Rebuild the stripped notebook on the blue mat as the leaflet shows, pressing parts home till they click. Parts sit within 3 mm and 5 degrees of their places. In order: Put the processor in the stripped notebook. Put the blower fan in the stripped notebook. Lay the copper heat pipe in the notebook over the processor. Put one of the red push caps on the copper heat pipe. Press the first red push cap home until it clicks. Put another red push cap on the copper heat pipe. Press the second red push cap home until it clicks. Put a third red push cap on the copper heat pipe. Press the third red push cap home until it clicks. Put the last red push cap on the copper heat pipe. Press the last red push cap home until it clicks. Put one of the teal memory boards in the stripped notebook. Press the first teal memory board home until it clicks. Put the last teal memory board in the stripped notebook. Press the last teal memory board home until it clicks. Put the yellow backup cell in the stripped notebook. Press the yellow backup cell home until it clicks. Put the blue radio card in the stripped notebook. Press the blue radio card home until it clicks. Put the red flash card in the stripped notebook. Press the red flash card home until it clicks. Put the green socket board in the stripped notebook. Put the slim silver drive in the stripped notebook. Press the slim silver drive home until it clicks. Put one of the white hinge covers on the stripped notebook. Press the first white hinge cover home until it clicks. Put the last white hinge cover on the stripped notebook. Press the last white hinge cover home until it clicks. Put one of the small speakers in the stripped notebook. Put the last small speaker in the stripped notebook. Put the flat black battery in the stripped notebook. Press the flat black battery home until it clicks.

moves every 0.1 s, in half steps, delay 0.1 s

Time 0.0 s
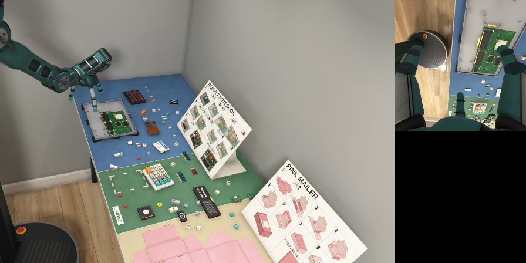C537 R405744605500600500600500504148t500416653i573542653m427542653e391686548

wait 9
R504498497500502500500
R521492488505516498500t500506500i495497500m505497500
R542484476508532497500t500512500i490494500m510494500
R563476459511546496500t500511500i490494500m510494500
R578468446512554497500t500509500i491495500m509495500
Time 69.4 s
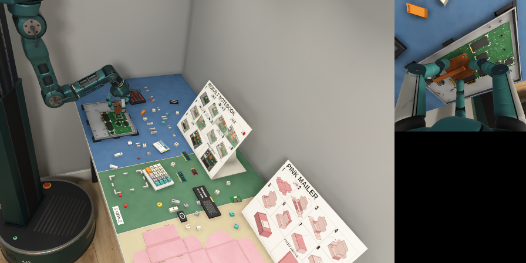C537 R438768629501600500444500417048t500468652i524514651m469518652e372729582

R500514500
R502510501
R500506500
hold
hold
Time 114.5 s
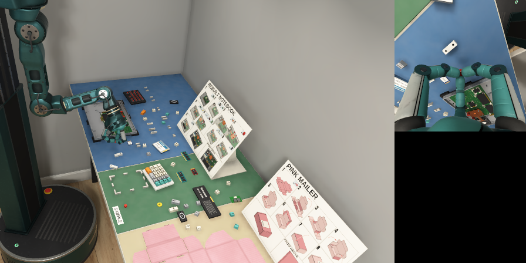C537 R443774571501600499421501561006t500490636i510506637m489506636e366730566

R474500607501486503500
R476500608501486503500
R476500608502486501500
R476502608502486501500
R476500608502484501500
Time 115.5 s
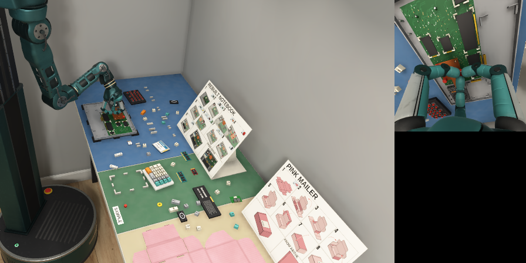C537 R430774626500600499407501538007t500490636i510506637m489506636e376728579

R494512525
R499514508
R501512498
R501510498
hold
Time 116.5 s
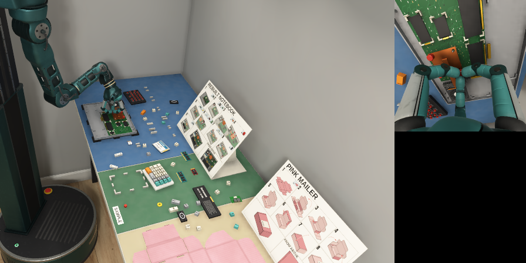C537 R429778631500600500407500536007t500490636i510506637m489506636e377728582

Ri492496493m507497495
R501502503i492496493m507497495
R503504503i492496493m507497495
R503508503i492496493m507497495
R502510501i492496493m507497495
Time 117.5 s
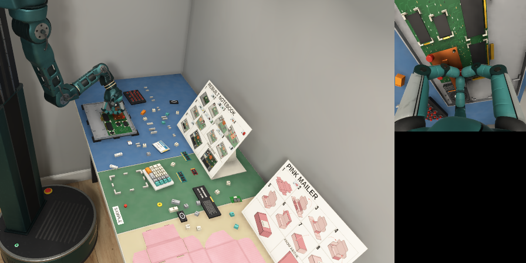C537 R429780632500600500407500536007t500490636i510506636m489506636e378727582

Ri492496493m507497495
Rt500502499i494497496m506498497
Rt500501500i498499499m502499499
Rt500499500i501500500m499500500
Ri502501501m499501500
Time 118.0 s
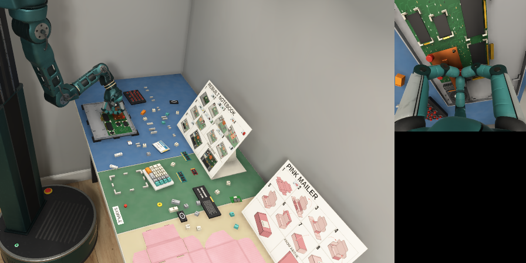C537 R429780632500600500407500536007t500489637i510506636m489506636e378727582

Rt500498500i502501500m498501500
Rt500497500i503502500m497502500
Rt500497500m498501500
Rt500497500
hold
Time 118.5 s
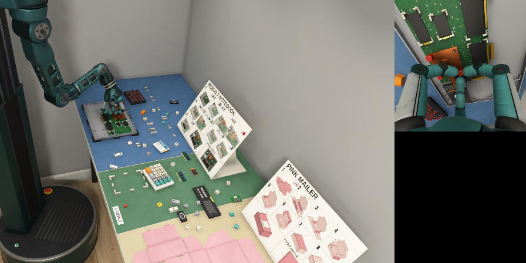C537 R429780632500600500407500536014t500485636i513508636m487508636e378728582

R500498500
R500494500
R500488500
R500484500
R501488498
hold
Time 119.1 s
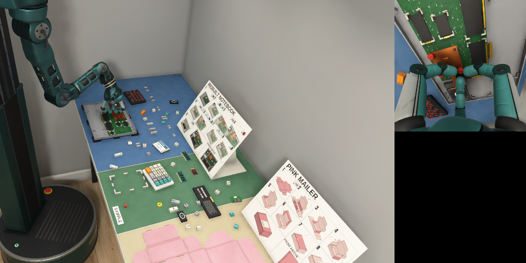C537 R429778632500600500407500536015t500484637i514508636m487508636e378727582

R500500500
hold
Rt500503500i498499500m502499500
R500502500t500505500i496498500m504498500
R500504500t500505500
R500506500t500505500i496498500m504498500
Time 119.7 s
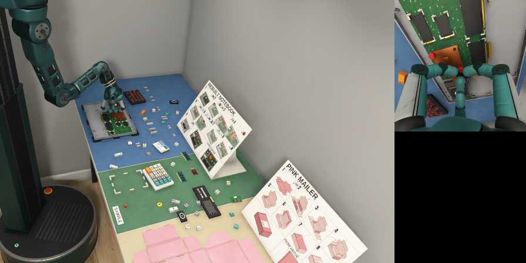C537 R429777632500600500407500536011t500487637i512507636m488507636e378727583

R500506500t500505500i496498500m504498500
R500504500t500505500i496498500m504498500
R500504500t500504500i496498500m504497500
R500506500t500501499i498499499m502499499
R500506500t500503497i496498497m504498497
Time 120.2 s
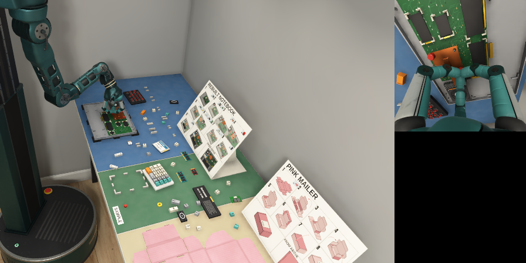C537 R429779632500600500407500536000t500493638i508504637m492505638e378727582

R500514500t500511492i486492488m514492488
R500520500t500519484i478487477m523487476
R498524499t500522480i474485470m527484469
R499528497i474485471
R499532497t500521482m526485471
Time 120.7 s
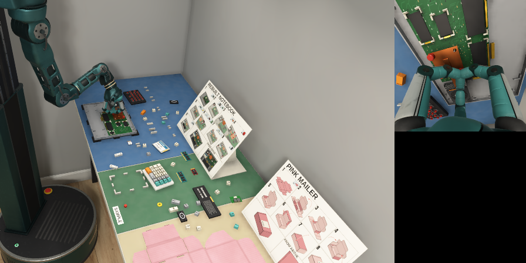C537 R429780632501600501407501536000t500494635i506504635m494504635e378727583

R499534497i474485472
hold
hold
R499510496m525485472
R502490486499502504500t500513489i482489482m518489482
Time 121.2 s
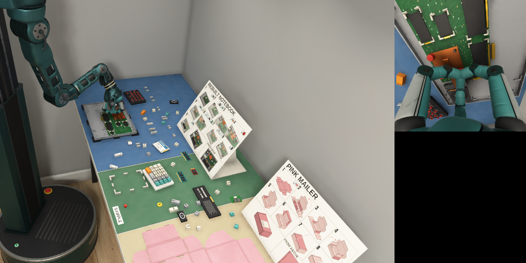C537 R429780632501600501407501536000t500494635i506504635m494504635e378727583

R511478453497506501500t500498497i497499494m503499494
R519470420500510500500t500487501i510506501m490506501
R522480398500512500500t500486502i511507502m488507502
R526492393501514498500
R529500396500514500500m495503501
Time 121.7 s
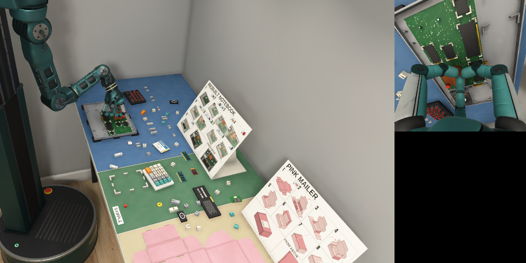C537 R433775618500600500409499542013t500484636i512507635m487507635e375729575

R530502398498514499500
R528500398498512499500
R527500395498512499500
R526500393498514499500
R528500393498514499500
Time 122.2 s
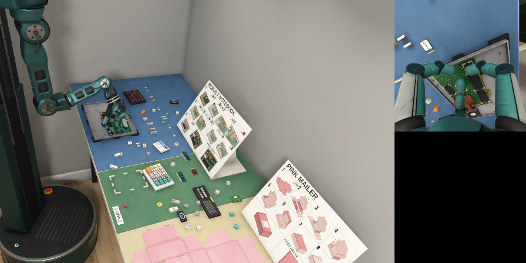C537 R440775590499600501415499552024t500480637i517510637m483510636e369730567

R529500396498512499500
R529500396499512497500
R527500397499514497500
R527500395498514499500
R529500396498512499500
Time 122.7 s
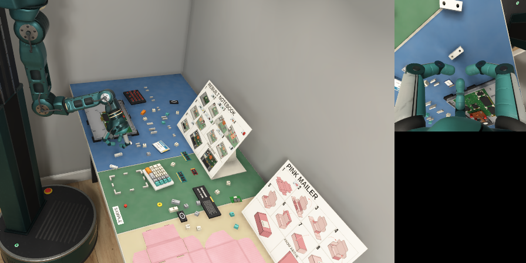C537 R448775562500600501422500562024t500480637i517510637m482510636e369730566

R529500396498512499500
R529500396498514499500
R527500395498514499500
R527500395498512499500
R527500395498512499500
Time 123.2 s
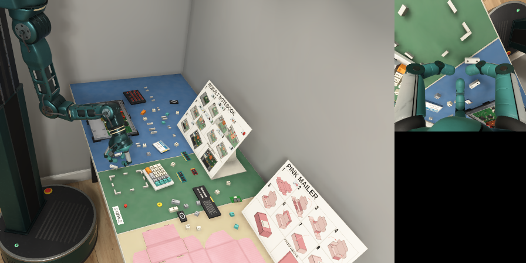C537 R455775534500600501430500571024t500480637i517510637m482510636e380729563

R527498395498514499500
R529498396500514500500
R529500396500514500500
R527500397498512499500
R526500399498512499500
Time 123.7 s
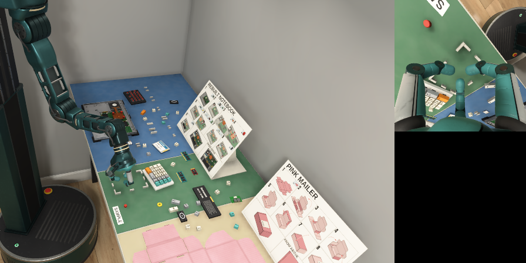C537 R463775506500600501439499579024t500480637i517510637m482510636e394724551

R525500407498512499500
R519502426498510499500
R512504449498506499500
R505510477
R502512494
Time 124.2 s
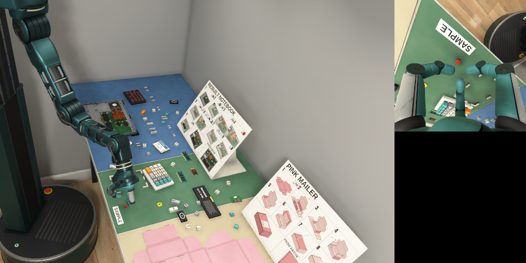C537 R468776484500600501446499584024t500480637i517510637m482510636e405716538

R500512500
R499510502
R502506501
R502504501
hold
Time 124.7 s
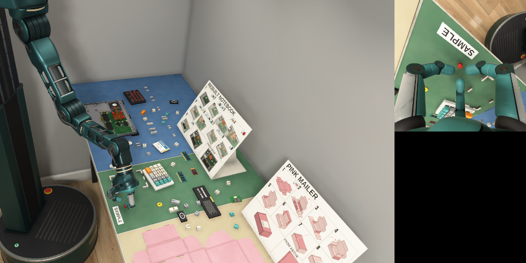C537 R468779484500600500447500585024t500480637i517510637m482510636e406715538

hold
hold
R499518502
R501536503
R502538501
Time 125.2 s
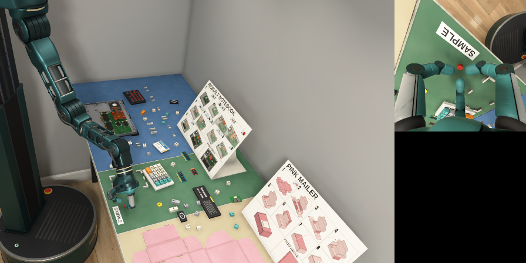C537 R468781484500600500447500585024t500480637i517510637m482510636e406715538

R502530501
R500520500
R500510500
hold
Rt500499500
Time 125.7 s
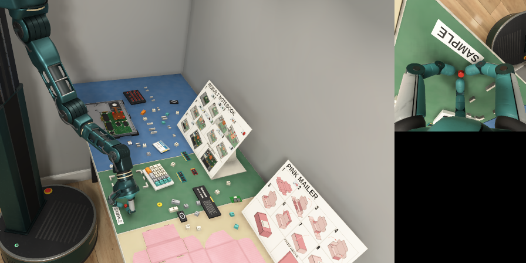C537 R469787484500600500447500584023t500480636i517510636m483510636e408714537

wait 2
Rt500505500i496498500m504498500
hold
Ri496498500m504498500
Rt500504500i496498500m504498500
Ri496498500m504498500
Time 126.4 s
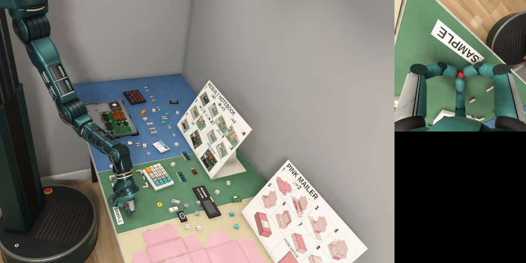C537 R469787484500600500447500585014t500485636i513508636m486508636e408714537

R499502502t500504501i496498501m504498501
Rt500499500i500500501m500500501
Rt500501499i498499498m502499498
Rt500503497i495497496m505497496
Rt500505496i494496495m506496495
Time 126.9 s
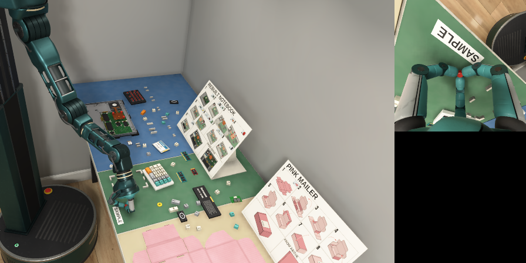C537 R469787484500600500447500585009t500487636i511506636m489506636e407714537

Rt500504497
hold
Rt500503498i495497497m505497497
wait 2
R500492500
R500482500
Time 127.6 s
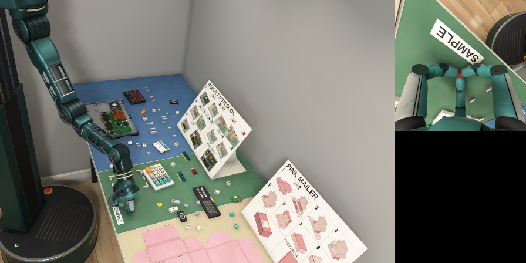C537 R469787484500600500447500585008t500488635i510506635m489506635e407714537

R500474500
R499470504
R495462523500496500500
R489456549500492500500
R479466579500490500500
